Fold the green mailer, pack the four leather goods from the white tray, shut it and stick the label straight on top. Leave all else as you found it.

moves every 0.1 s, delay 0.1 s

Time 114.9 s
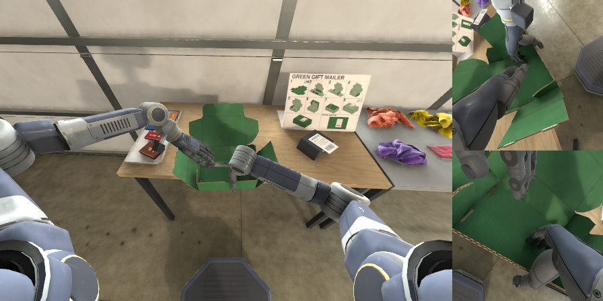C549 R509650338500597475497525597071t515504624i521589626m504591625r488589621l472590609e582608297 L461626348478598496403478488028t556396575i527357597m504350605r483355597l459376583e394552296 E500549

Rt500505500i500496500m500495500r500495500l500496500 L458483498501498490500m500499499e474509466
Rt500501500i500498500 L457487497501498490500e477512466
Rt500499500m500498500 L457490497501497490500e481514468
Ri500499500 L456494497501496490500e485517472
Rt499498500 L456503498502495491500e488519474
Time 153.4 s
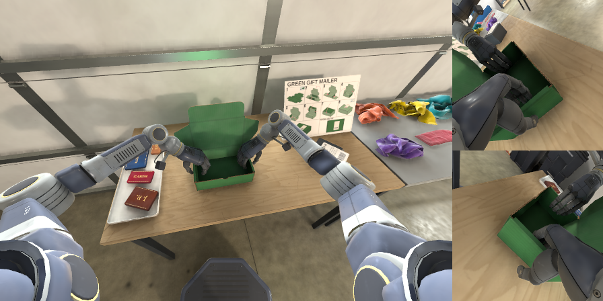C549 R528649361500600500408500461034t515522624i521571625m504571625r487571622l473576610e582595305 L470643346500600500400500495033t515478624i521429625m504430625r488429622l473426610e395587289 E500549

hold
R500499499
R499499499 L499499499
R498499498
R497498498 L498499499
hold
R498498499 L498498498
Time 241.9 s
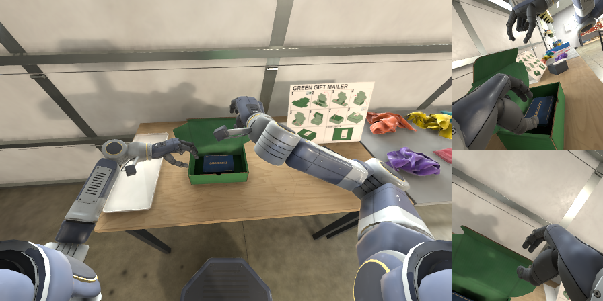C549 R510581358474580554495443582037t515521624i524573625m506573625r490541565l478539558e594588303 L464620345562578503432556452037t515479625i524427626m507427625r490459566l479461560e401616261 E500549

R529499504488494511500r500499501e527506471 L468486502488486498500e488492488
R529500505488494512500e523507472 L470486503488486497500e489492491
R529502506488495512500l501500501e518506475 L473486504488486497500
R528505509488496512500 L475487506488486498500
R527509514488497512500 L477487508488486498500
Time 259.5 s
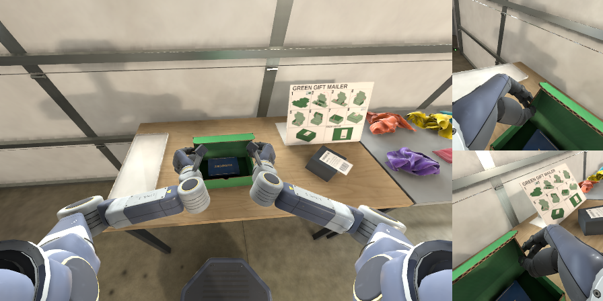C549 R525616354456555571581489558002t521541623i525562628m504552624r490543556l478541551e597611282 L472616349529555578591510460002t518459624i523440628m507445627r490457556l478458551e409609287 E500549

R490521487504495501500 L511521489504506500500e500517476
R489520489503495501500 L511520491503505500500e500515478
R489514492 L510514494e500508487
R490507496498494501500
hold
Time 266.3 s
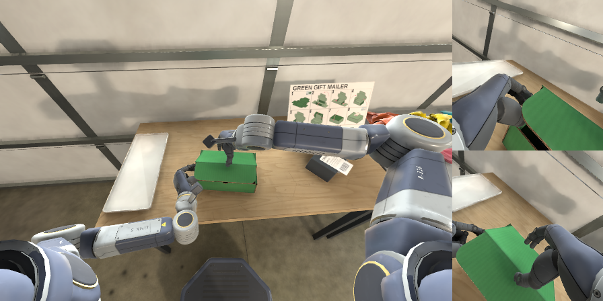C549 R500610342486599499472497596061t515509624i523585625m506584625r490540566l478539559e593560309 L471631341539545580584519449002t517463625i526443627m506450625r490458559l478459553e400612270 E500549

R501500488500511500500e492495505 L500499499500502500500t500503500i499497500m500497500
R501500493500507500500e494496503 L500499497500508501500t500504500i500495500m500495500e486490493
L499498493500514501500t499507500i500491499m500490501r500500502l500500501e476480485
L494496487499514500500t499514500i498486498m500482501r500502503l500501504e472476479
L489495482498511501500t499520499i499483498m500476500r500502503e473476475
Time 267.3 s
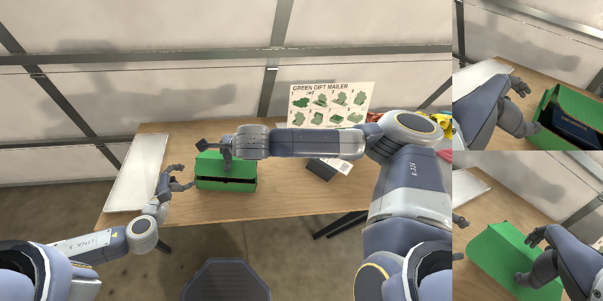C549 R500610338486599501487497599060t515509624i523585625m506584625r490540566l478539559e590559311 L462627331558555560562517423062t515492625i524415625m506415625r490460564l479461559e380590249 E500549

L487487506498515508500e489455491
L490489510500515508500r500499501e495466496
L493491511501516508500e497474498
L495492512503516508500e499481502
Rt500499499 L496493513504516508500e499482507
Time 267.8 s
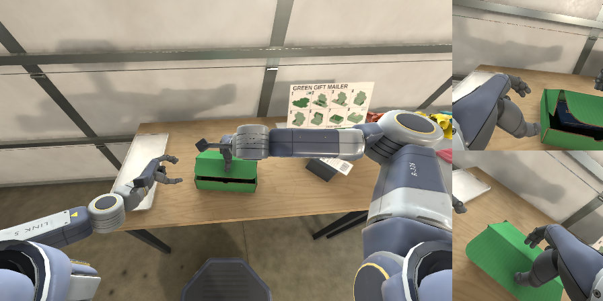C549 R500610338486599501487498599060t515509625i523585625m506584625r490540566l478539559e590559311 L455621334563567539534521409063t515492624i524414625m506414625r490460566l479461559e374567244 E500549

L496493514504515508500e500483511
L496493514503515508500e500485511
L496493514503516508500
L497494514504515508500
L498494514504515508500
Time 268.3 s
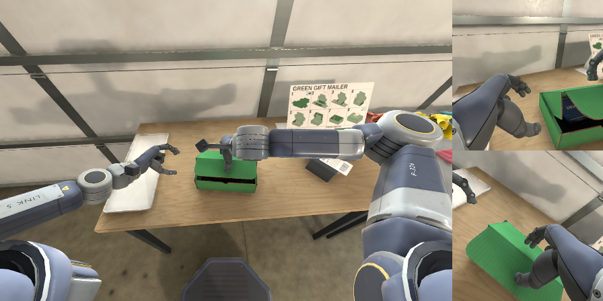C549 R500611338486599501487498599061t515509624i523585625m506584625r490540566l478539559e590559311 L452618341562575525502530405063t515492624i524414625m506414625r491460566l479461559e374559249 E500549

L498494515504515508500
L500495515504515508500
L501496515504515508500
Rt500501500 L503497516505515508500
L504498516505515508500
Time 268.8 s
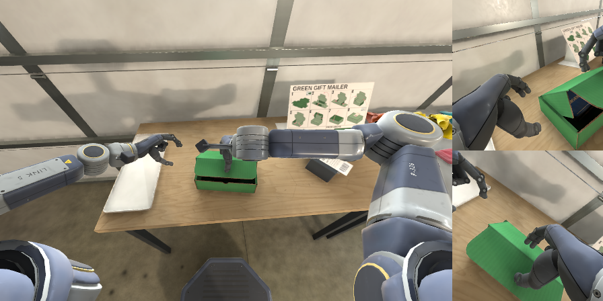C549 R500611337486599501487498599061t515509624i523585625m506584625r490540566l478539559e590559311 L451616349555582513469535411063t515492624i524414625m506414625r491460566l479461559e375558258 E500549

L506499517505515507500
Re500500500 L509500518506515507500e508516526
Rt500501501 L511503518506515507500
L513504519506515507500
L515505520507515507500
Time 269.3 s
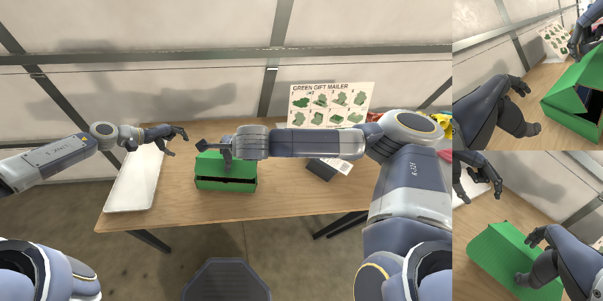C549 R500610337486599501487497599061t515509624i523585625m506584625r490540566l478539559e590558311 L454616359546589507441536428063t515492624i524414625m506414625r491460566l479461559e379563272 E500549

L517506520508515507500
L517506520508515506500
L517505521507514506500
Rt500501499 L517506520507514507500
L517506520508515507500
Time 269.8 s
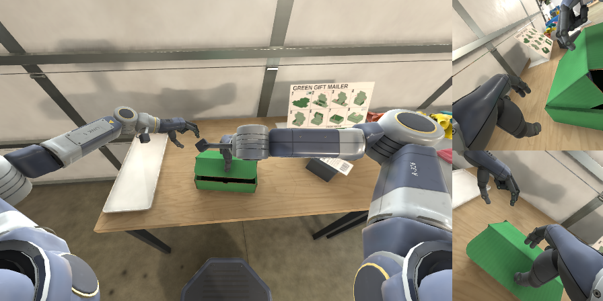C549 R500610337486599501487498599061t515509625i523585625m506584625r490540566l478539559e590558311 L462619371536593507419535454063t515492624i524414625m506414625r491460566l479461559e389567289 E500549

L519508518508515506500
L523510516507515506500
L529514512506514505500
L534518507505513504500
L536521500504510503500
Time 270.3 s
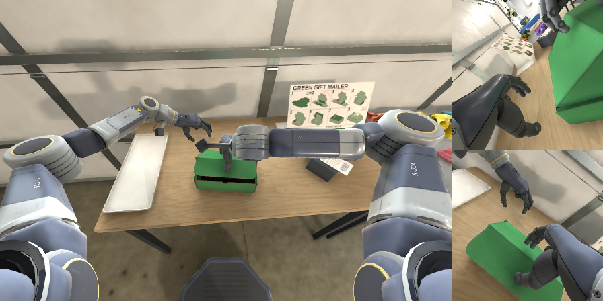C549 R500610337486599501487498599061t515509624i523585625m506584625r490540566l478539559e590558311 L474625381528595510406530483063t515492624i524414625m506414625r491460566l479461559e405571305 E500549

L536521495503508501500
L536521493503507501500
L535521493503506501500
Rt499500501 L529518494502506501500
L523514495501505500500
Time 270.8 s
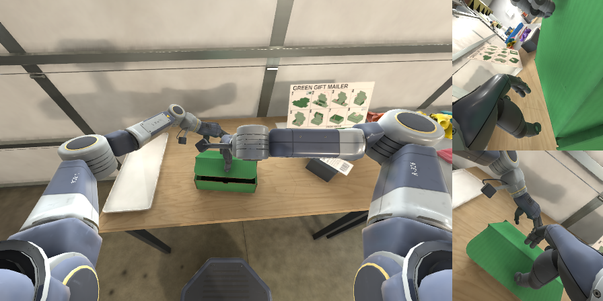C549 R500610337486599501487498599060t515509624i523585625m506584625r490540566l478539559e590558311 L493637380527596511404527501063t515492624i524414625m506414625r491460566l479461559e419577312 E500549

L513507497501502500500
hold
hold
hold
hold
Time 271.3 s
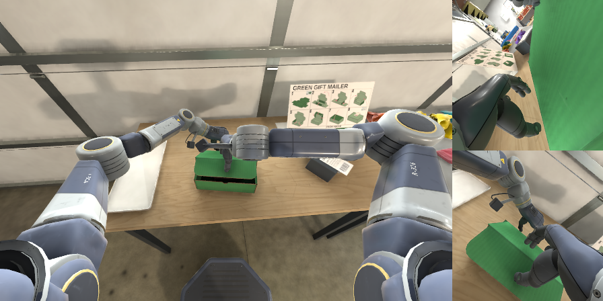C549 R500610337486599501487498599060t515510625i523585625m506584625r490540566l478539559e590558311 L500641379527596511404526505062t515492624i524414625m506414625r491460566l479461559e425579313 E500549

Rt500500499
hold
R500500498t500499499
hold
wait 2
R500503500 L503499493
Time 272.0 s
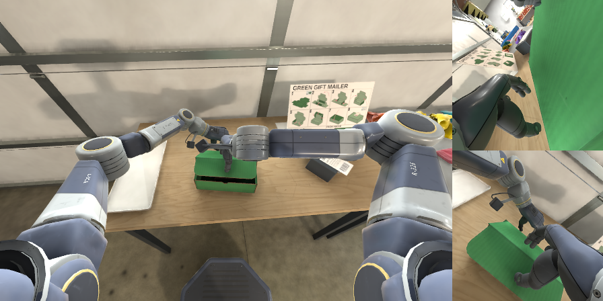C549 R500610337486599501487498599061t515509624i523585625m506584625r490540566l478539559e590558311 L500641379527596511404526505062t515492624i524414625m506414625r491460566l479461559e424579313 E500549

R500507501501500500500 L506499488
R500510501504500500500t500500501 L507499487
R500512500508500499500t500501501 L507499488
R500513503509500499500t500502501 L504499492
R500511507510500499500t500503500
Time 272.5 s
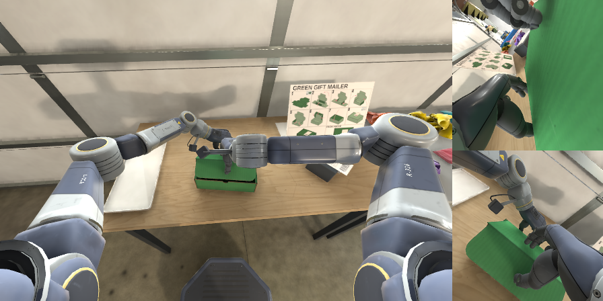C549 R500614338487599506487492599063t515506624i523585625m506584625r490540566l478539559e589561311 L502641374527596512404526505062t515492624i523414625m506414625r491460566l479461559e421579312 E500549

R501510510510500499500t500505500 Li501500500
R501509511510500500500t500507500
R501509512509500500500t499508500
R502508511507500499500t499509500
R501505508t499510500 Lt502501500
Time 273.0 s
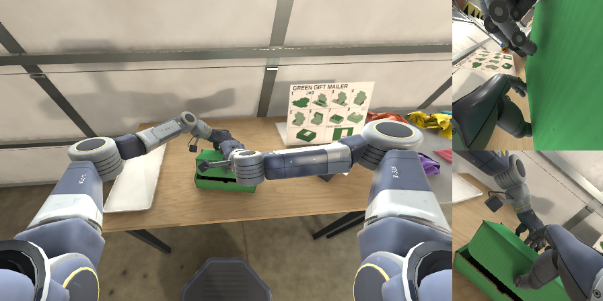C549 R500620343488597523486476596065t516504624i523585625m506584625r490540566l478539559e588565312 L503641374527596512404526505062t514492624i523414625m506414625r491460566l479461559e421579312 E500549

R501502503502500500500t499510500 Li502500500
hold
Rt499509500 L501500497
R500500501
Rt499508500 Lt502500500
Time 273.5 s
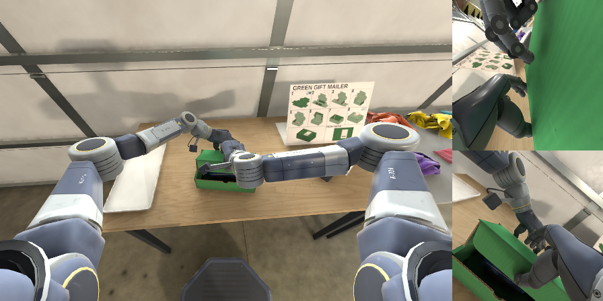C549 R501621345488596526486473595061t515509624i523585625m506584625r490540566l478539559e588566312 L503641374527596512404526505063t515492624i524415625m506414625r491460566l479461559e421579312 E500549

hold
hold
hold
R500505497502500500500e498500501
R500511494503500500500
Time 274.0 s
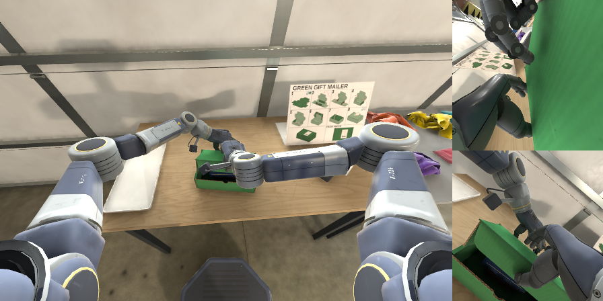C549 R500621345488596526486473595060t515510624i523585625m506584625r490540566l478539559e588566312 L503641374527596511404527505063t515492624i524415625m506414625r491460566l479461559e421579312 E500549

R499514492503500500500
R500515491503501500500t500504500
R500514491t500503500
R500514492502500499500t500502500
R500510495t499502500i500498501
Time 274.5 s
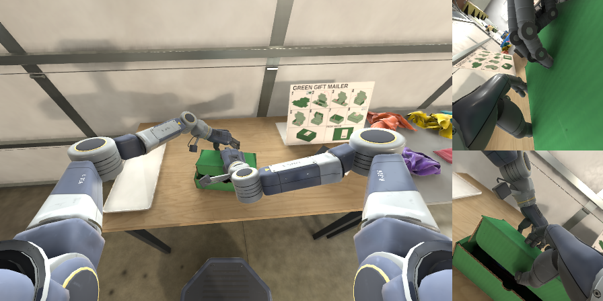C549 R500627341488594531487468594060t515512625i523586625m506586625r490540566l478539559e586571312 L503641374527596511404526505063t515492624i524415625m506414625r491460566l479461559e421579312 E500549

R500505498
Ri500497501m501496501
Rt500507500i500497500m500497500
R501503499498500500500t500509500i500496500r500500498l501500499 Li500499500
R504504498493500500500l501500498
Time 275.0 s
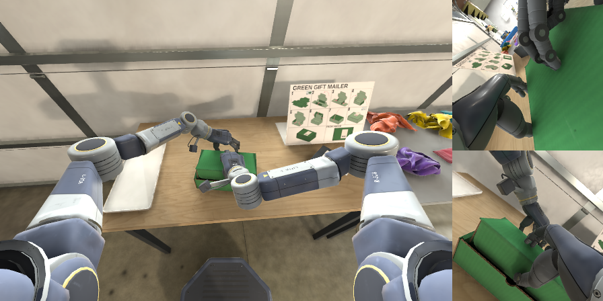C549 R500629340488594533486466593063t516509625i524586626m506587625r490540566l478539559e585573312 L503641374527596511404526505063t515492624i524415625m506414625r491460566l479461559e421579312 E500549

R508505496487500500500t500508499r500500497e513489496
R510505496484500501500m500496500
R509506496483500501500l500500499 Lt499500500
R507508497482501501500t500508500 Li501502501
R504508497483501501500t500510500i500497500m499492501r500501498l500500499
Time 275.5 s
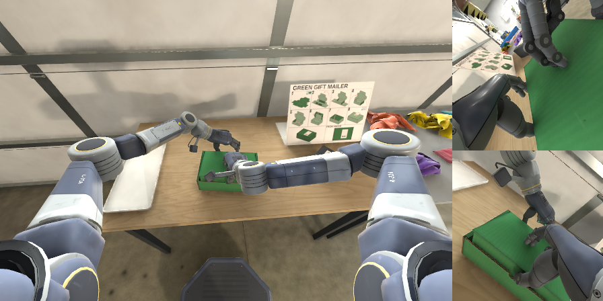C549 R503631338487598511486487598063t516509624i524584626m508590625r490540563l479540557e591570310 L503641373527596511404526505064t516492624i524412625m506414625r491460566l479461559e421579312 E500549

R502509498486500501500t500511499i500497499m498491500l500501498 Li500503500
R501509499490500501500r500501498 Li500504500
R500506498t499492500i500503500m499500501r500499505l500499504e498497501 Li500501500
Rr500499505e499498501
Rm500503503 Li500499500
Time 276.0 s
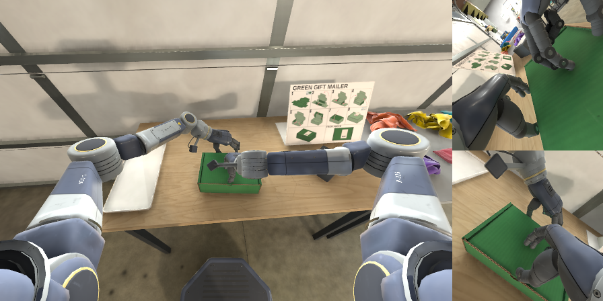C549 R504633338485599496486502599053t515515624i524583625m506583623r490540564l479539557e593568309 L503641373527596511404526505063t515492624i524415626m506414625r491460566l479461559e421579312 E500549

hold
Rm500503503
R500500500500500500500m500504503
hold
hold
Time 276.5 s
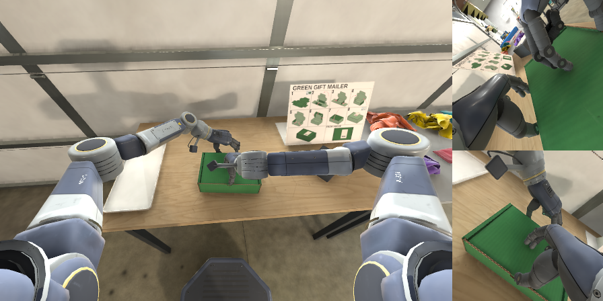C549 R504633338485599498486500599060t515509624i524584625m507584626r490540566l478539560e593568309 L503641373527596511404526505063t515492624i524414626m506414625r491460566l479461559e421579312 E500549

Rm499504501
hold
R500503498498500500500
R501506497497500500500
R501509496496500500500 L500500499
hold
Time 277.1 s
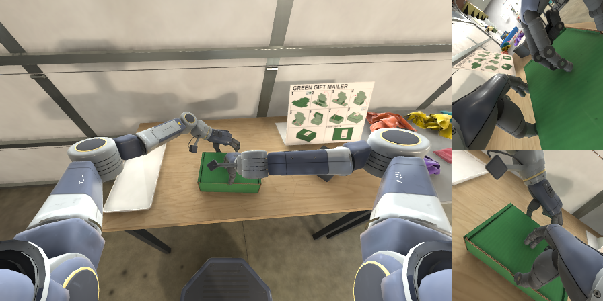C549 R504633338485599497486501599061t515509624i524584625m506585625r490540566l478539560e593568309 L503641374527596511404526505063t515492624i524414626m506414625r491460566l479461559e421579312 E500549

R501508496496501499500
Rm500502502
hold
R501505497497500500500t500506500i500494500m500495502 L499497500t500494500i500504500m500506500
R501497497498500500500t500512500i500488500m500488501 L495489502500499500500t500488500i500511500m500512500
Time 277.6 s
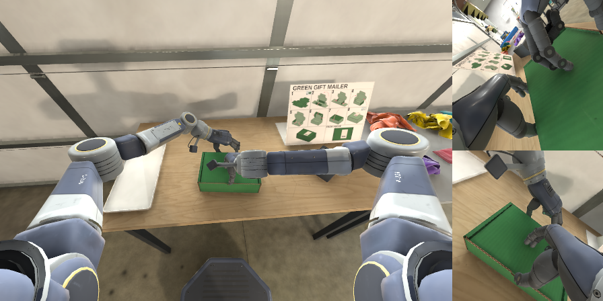C549 R504633338486599496487502599061t515509624i524584625m507586625r490540566l478539560e593568309 L503641374527596511404527505063t515492624i524414626m506414625r491460566l479461559e421579312 E500549

R500487496500500500500t500512500i500488500 L490480505499497500500t500488500m500512500
R499476496504500500500t500511500i500488500m500487499e500486501 L486471506499495499500t500489500i500512500m500512500
R500472494508500499500t500508500i500494500m500494500e498482502 L481467504499493499500t500491500i500506500m500505500
R499476492512500499500t500502500i500496500m500495500 L473470497499490498500t500497500i500507500m500505500
R499482493512500499500t500503500m500496500 L466478491498488496500t500497500
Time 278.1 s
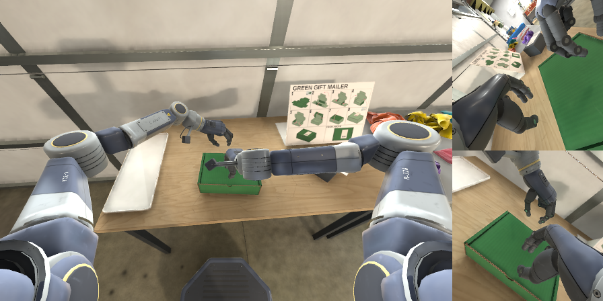C549 R504624336487599505487494599030t515525625i524568626m507571625r490540566l478539560e593563309 L495628376527596512404528496031t515476625i524429626m506430625r491460566l479461559e415572310 E500549

R499491496507500499500t501505499i500496499m500496499l500500499 L462485485498486495500t500495499i499505499m500504499
Rt500501500i500499500m500499500l501500500 L460489481499485494500t500499500i500501500m500501500
R500500499i500501500m500499500 L460491480499485494500t500499500
Rt500499500 L461491480498485494500t500501500i500499500
Ri500501500 L461490479498485495500
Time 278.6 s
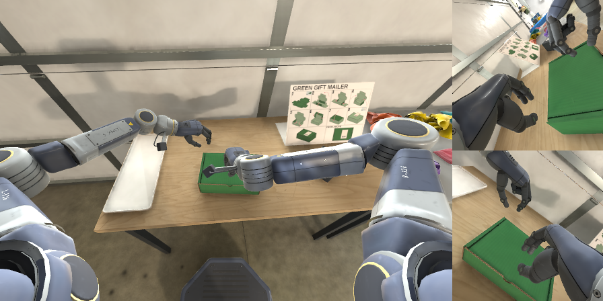C549 R504620335487598513487485598026t515526624i524567625m507567625r490540566l479539560e592562310 L474621367532593518412537469026t515473624i524433626m506433625r491460566l479461559e392568293 E500549

L461490479498485495500
L461491480498485494500
Rm500501500 L461491480499485494500
L462491480499485495500
L465491481498486496500
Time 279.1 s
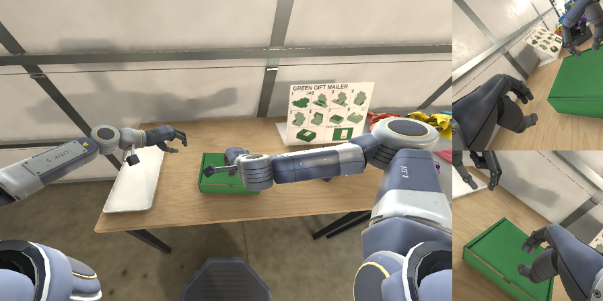C549 R504620335487598513487485598026t515527624i524567625m507567625r490540566l479539560e592562310 L452616357536590526430544445026t515474624i523433625m506433625r490460566l479461559e378566268 E500549

L472493485499489496500
L481495490499493497500
L491497495499497499500
L498499498500499500500
hold
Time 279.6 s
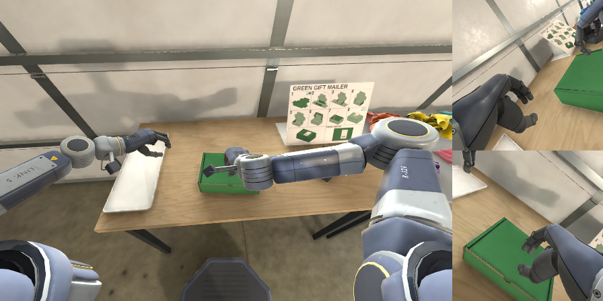C549 R504621335487598513487485598026t515527624i524567625m507568625r490540566l479539560e592562310 L441613351537588529441546434026t515474624i523433625m506433625r490460566l479461559e374564252 E500549

hold
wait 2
R501499498
L502499500
hold
L501499499
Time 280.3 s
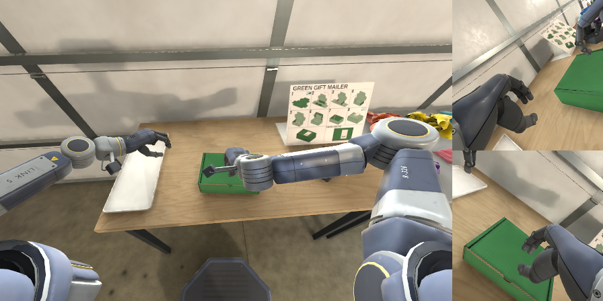C549 R504620335487598513487485598026t515527624i524567625m507568625r490540566l479539560e592562310 L441613351537588530441547434026t515474624i523433625m506433625r490460566l479461559e374565252 E500549

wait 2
B498496499
B495488497
B490477495
R505499498501500501500 B485466493
B481456491
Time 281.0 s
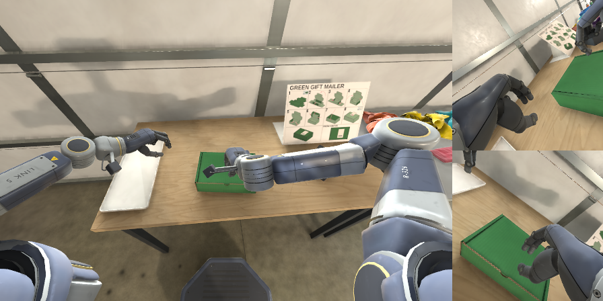C549 R505621335488598513487485598026t515527624i524567625m507568625r490540566l479539560e594562309 L442613351537588530441547434026t515474624i523433625m506433625r491460566l479461559e376564251 E500549

B478449490
B475445489
B474443488
B474443488
B475444488
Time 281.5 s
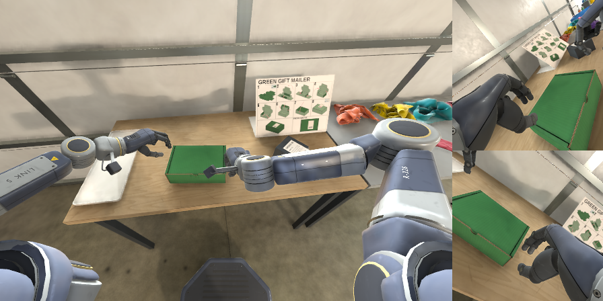C549 R504620335487598514487484598026t515527624i524567625m507568625r490540566l479539560e592562310 L442613351536588530441547434026t515474624i523433625m506433625r490460566l479461559e374564251 E500549

B477448489
B480454490
B483463492
B487472494
B492482496
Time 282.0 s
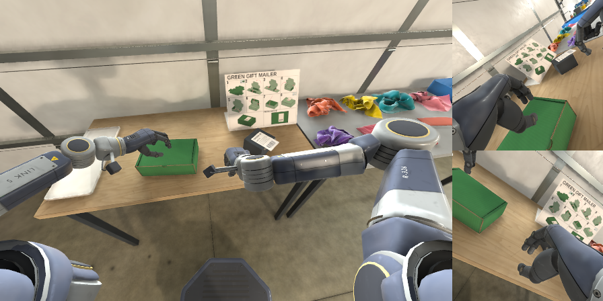C549 R503620335487598514487484598026t515527624i524567625m507568625r490540566l479539560e590562311 L441613351536588530441546434026t515474624i523433625m506433625r490460566l479461559e373565252 E500549

hold
hold
hold
hold
hold
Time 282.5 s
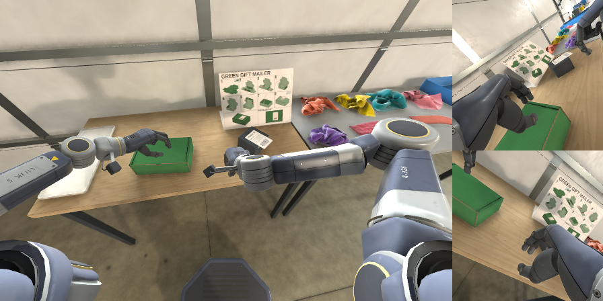C549 R504621335487598514487485598026t515527624i524567625m507568625r490540566l479539560e592562310 L441613351537588530441547434026t515474624i523433625m506433625r491460566l479461559e375565252 E500549

hold
hold
hold
hold
hold
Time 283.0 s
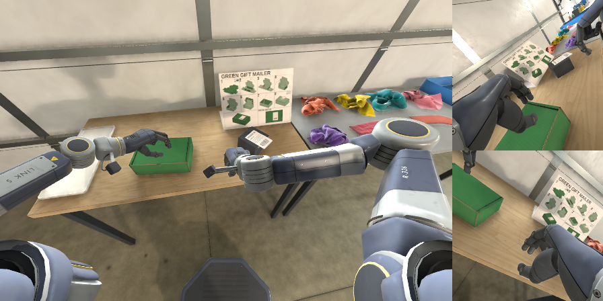C549 R504620335487598514487484598026t515527624i524567625m507568625r490540566l479539560e592562310 L441613351536588530441547434026t515474624i523433625m506433625r490460566l479461559e374564252 E500549

hold
R501500499
R501501501500499500500
R500504503499497500500
R500506504498495501500e506498496
R500507506498494501500e507495496
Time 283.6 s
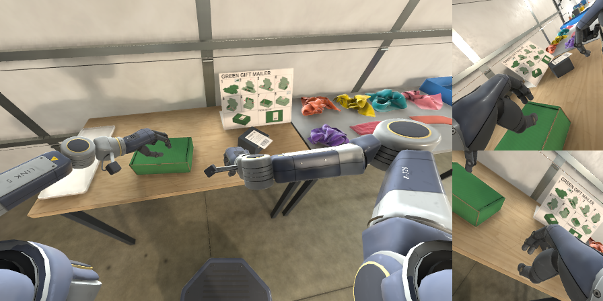C549 R504622336487598512484486598026t515527624i524567625m507568625r490540566l479539560e593563310 L441613351537588530441547434026t515474624i523433625m506433625r490460566l479461559e374565252 E500549

R501508508499493501500e507497495
R502510510499492502500e510497494
R503510512499491503500e512497492
R505510513499490504500e513498491
R507509515500490504500e513498490
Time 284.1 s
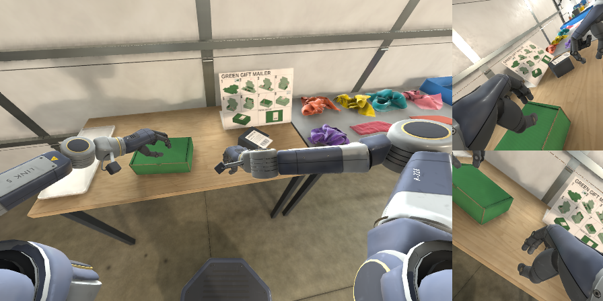C549 R504627342482598507469488594026t515527624i524567625m507568625r490540566l479539560e597561307 L441613351537588530441547434026t515474624i523433625m506433625r490460566l479461559e374565252 E500549

R509508516501489505500e514496489
R512506517503489506500e514496488
R515504518505489506500
R519503518506489507500
R522500519508489507500
